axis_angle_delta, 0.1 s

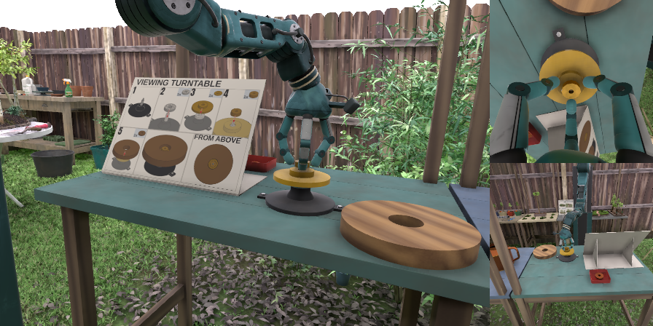R 480 -165 97, -3 3 -100, -72 69 4, 44, tips 0 -31 152, 26 15 152, -26 15 152. Base. Camera -187 -343 239, 88 41 -22, 43 -90 3

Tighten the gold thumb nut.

position: 0.0 0.0 0.0; rotation: 0.52 0.30 -0.80 0.5; gripper: 4.0; thumb: 0.0 0.5 0.0; index: -0.4 -0.2 0.0; middle: 0.3 -0.3 0.0
base: 0.0 0.0 0.0
